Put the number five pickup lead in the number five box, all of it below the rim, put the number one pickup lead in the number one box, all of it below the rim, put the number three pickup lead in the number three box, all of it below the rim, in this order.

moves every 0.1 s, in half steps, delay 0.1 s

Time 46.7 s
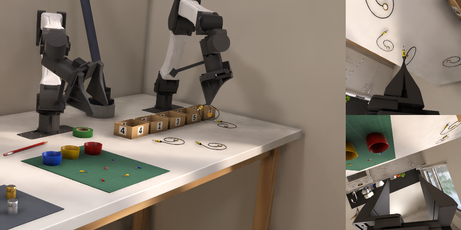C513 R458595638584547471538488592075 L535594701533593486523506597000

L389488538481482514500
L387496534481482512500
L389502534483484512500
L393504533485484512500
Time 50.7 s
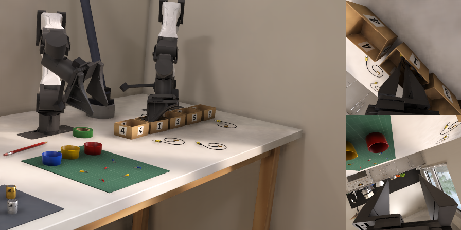C513 R458595638584547471538488592075 L492620709509594468515531594012

hold
hold
L500506500
L500514500
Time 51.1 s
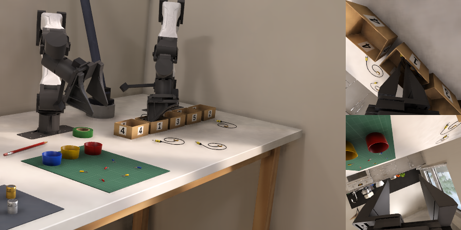C513 R458595638584547471538488592075 L492620709508594468515531594012

L502520498
L502516498
hold
L500504500500502500488
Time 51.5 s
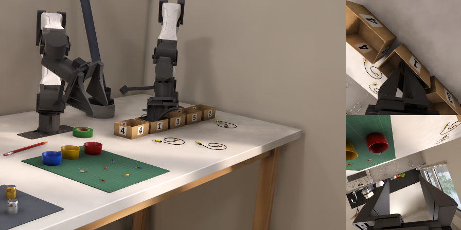C513 R458595638584547471538488592075 L492622709508594468515531594012

hold
L502506502
hold
L502504502500498500500
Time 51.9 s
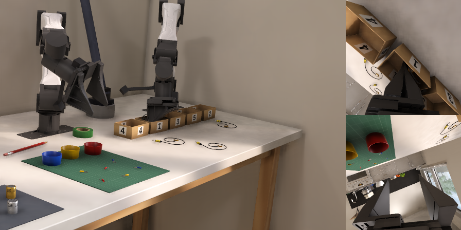C513 R458595638584547471538488592075 L492622709508594467516531594000

L506502495499490492500
L511500493498480484500
L515498488496474478500
L515498486494472477500
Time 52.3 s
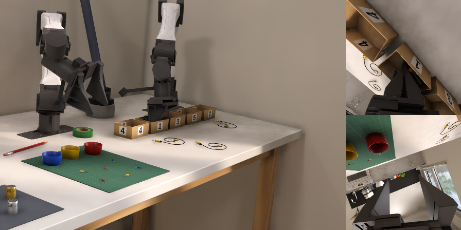C513 R458595638584547471538488592075 L493622708518593467510531594000

L513498489496476480500
L509498491496482484500
L505500493499488490500
hold
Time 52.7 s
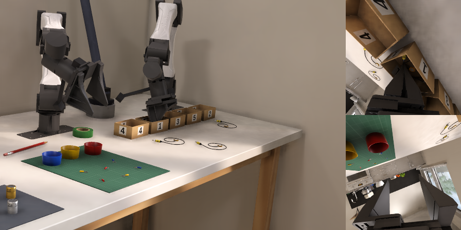C513 R458595638584547471538488592075 L496622706534589468500534594000

hold
hold
hold
L500502500500500500512
hold
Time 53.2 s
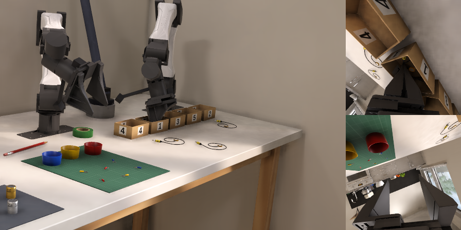C513 R458595638584547471538488592075 L496622706535588469499534594000

hold
hold
hold
hold
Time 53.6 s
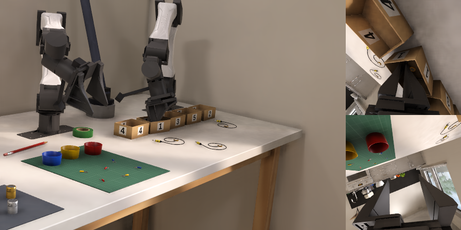C513 R458595638584547471538488592075 L496621705534588467499536593012

hold
L497492510
L493478513
L493462513501502508500
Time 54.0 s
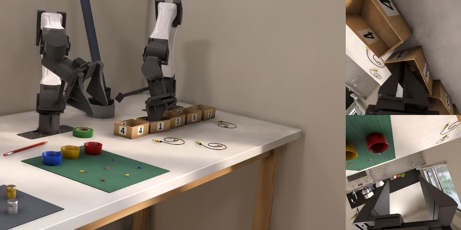C513 R458595638584547471538488592075 L496621705535588468499535594012

L495456511498502516500
L493456509497504526500
L497464506497506532500
L501468508498506536500
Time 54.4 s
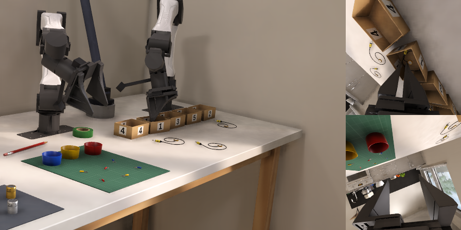C513 R458595638584547471538488592075 L495615708528591468497534594012

L501470510498506536500
L501474510499504530500
L501480508498504522500
L501488506499502512500
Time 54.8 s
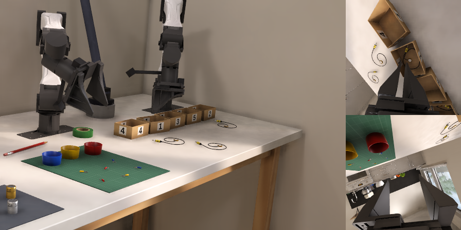C513 R458595638584547471538488592075 L494609709502594466492534594012

hold
hold
hold
R522504516501498510496 L518492522500494500503
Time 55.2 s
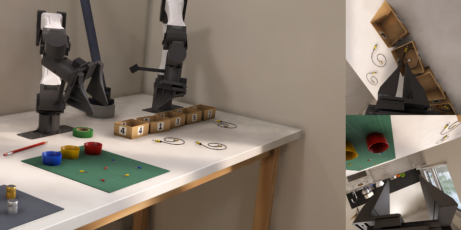C513 R458595638584547471538488592075 L494608710497594466491533594012

R546508533502494520489 L537488544500488500509
R572510555503488528500 L555484569500482502500
R585510561504490534494 L565484582500478502505
R594510569504488536500 L572482591500476500500
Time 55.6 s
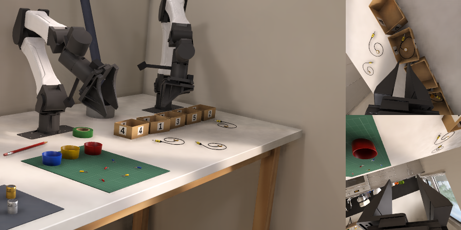C513 R468597646577560477534491594058 L503605719500594466482534592026

R596512570504488538493 L572482595500476500505
R594516569502490538500 L570482593500476502500
R590522569504488540493 L568484593502476502506
R577520564504486540500 L570482593502474502500
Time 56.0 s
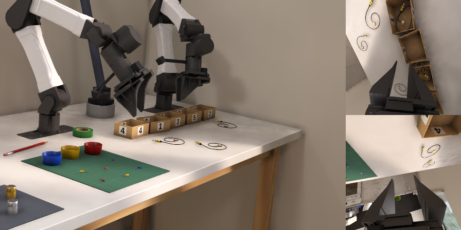C513 R486600659561578485528497596044 L518601736506594466466534588037

R566520557504486540500 L570482595500474502505
R564524554504490534500 L570482595500476502500
R566534551503494524500 L568482589500478502503
R555542545502496518500 L556484573500482502500
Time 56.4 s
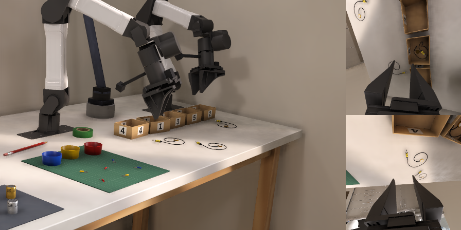C513 R500603670542591492520499598044 L532598755512594468451534580045

R540544534502496516500 L542486554500486500500
R526534521501496512500 L523492532
R515522512501498506500
R507510505 L500498502
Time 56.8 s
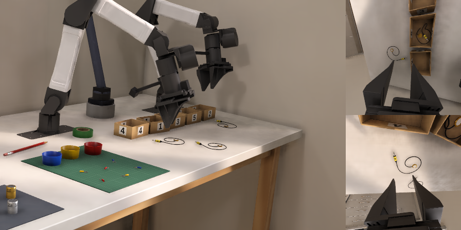C513 R507611676533594494518500598044 L540596764515594470444534576045

R504504502
hold
hold
R504516500498502502500
R504532496498504504500
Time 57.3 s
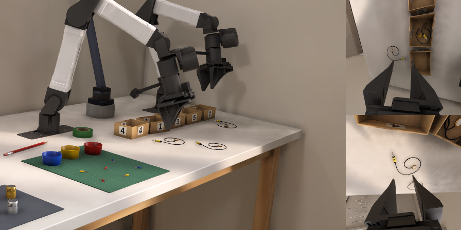C513 R508612676533594494518500598044 L540596764515594470444533576045

R502542496498504504500
R500542498496504504500
R500536496
R500530496
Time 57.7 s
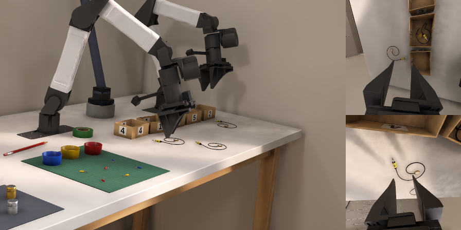C513 R508619676530595491521502598044 L540596764515594470444533576045

R498528498
R498528500
R498528500
R500526500
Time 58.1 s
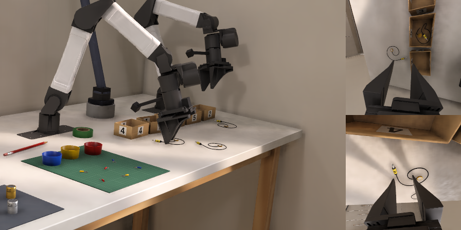C513 R508623675530595491521502598044 L540596764515594470444533576045

R498528500500500502460
R498528500500500502460
R500528500500500502460
R499528506502500502479
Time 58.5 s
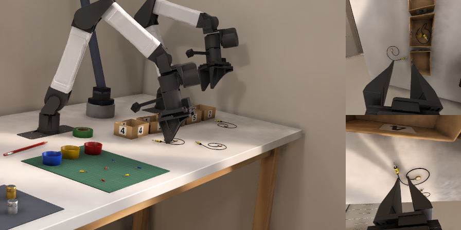C513 R508623675530595490521503598010 L540596764515594470444533576045

R496528504502500502500
hold
R496518504
R496500504
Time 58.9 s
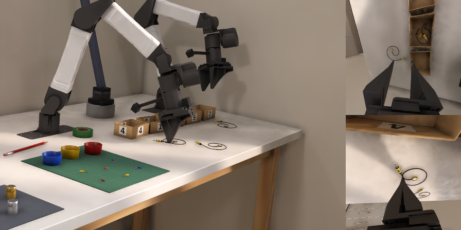C513 R508623675531594490521503598000 L540596764515594470444533576045

R496480504
R499462506
R505458508
R507464505
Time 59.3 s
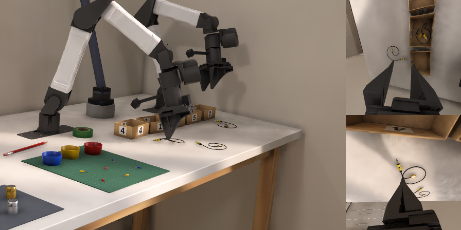C513 R507619675528595490521504598000 L540596764515594470444533576045

R504478504
R502488504
hold
hold
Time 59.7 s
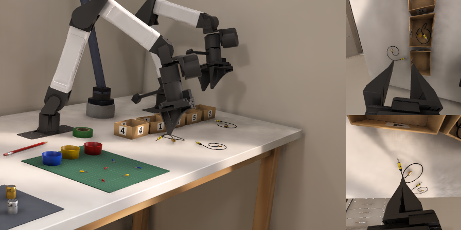C513 R508616675529595490521503598000 L540596764515594470444533576045

hold
R504474518504496498500
R506452534506492499500
R505428550506488499500
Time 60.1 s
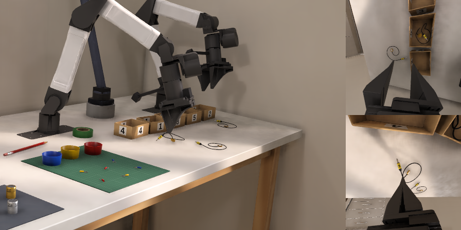C513 R508614677529595492520502598000 L540596764515594470444533576045

R504418558506488499500
R501420570506486499500
R502430578506486499500
R502448594506482499500
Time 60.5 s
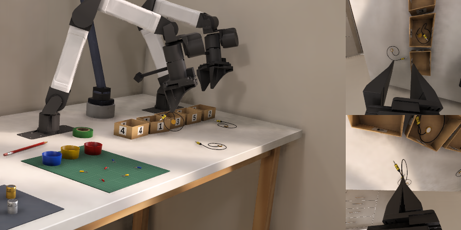C513 R509599688530596498511499599000 L540596764515594470444533576045

R503468604508478501500
R502490610508478503500
R502500612508478503500
R502504614508480501500
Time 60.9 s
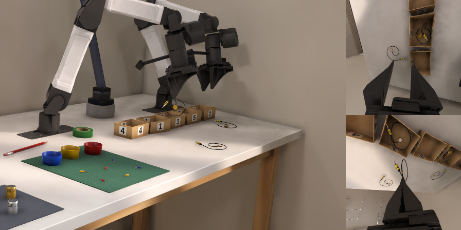C513 R510594709529595507497493600000 L540596764515594470444533576045

R504502612508480501500
R502502598508484501500
R502502578506488501500
R499502550502492502500
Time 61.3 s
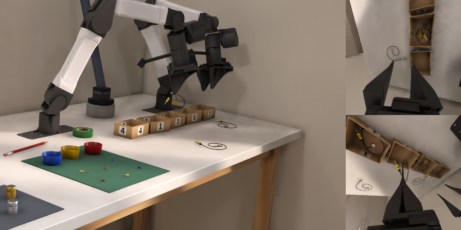C513 R510594727528595515485489598000 L540596764515594470444533576045

R501502532502494500500
hold
hold
hold
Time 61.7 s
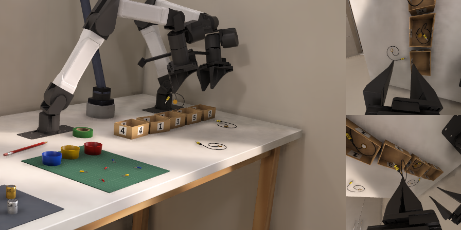C513 R510594734527595518481487597000 L540596764515594470444533576045

hold
hold
hold
hold
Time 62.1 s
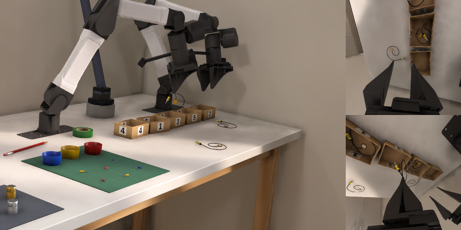C513 R510594734527595518481487597000 L540596764515594470444533576045

hold
hold
hold
R494520497501500508500
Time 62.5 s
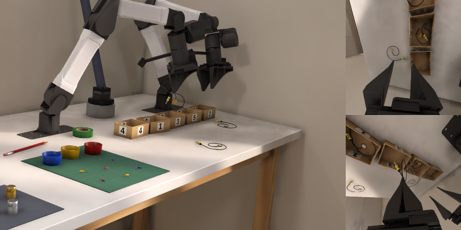C513 R510594734527595518481487597000 L540596764515594470444533576045

R489540489500500516500
R484560484500500522500
R488568479499506524500
R492570479498514522500
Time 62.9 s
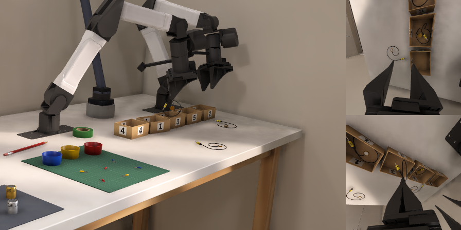C513 R508602732517597518483485597000 L540596764515594470444533576045

R498566484496520517500
R499560488495524513500
R501554492497526506500
R502542496498520504500
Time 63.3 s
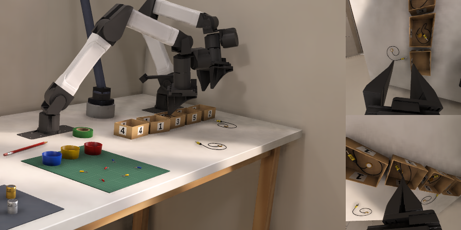C513 R508614729509599513498487599000 L540596764515594470444533576045

R502532498498514502500
R502520498
R500514496500504502500
hold
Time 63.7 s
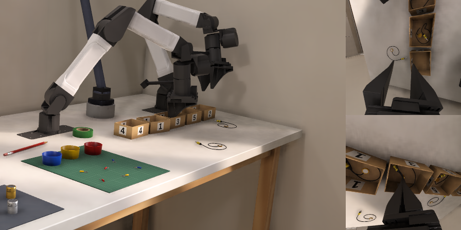C513 R509618729510599513506487599000 L540596764515594470444533576045

hold
hold
hold
hold
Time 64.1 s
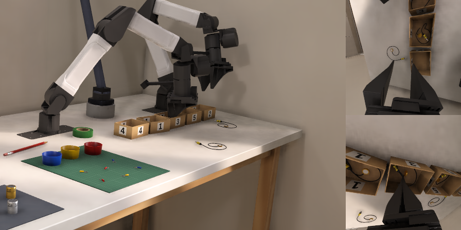C513 R509618729510599513506487599000 L540596764515594470444533576045

hold
hold
hold
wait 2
R498510498
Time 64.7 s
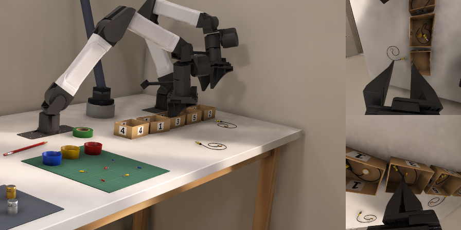C513 R509618729510599513506487599000 L540596764515594470444533576045

R498514498498502502512
hold
R497510494
hold
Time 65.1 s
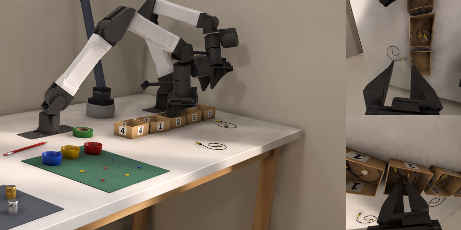C513 R509619729510599513507487599012 L540596764515594470444533576045

hold
hold
hold
hold
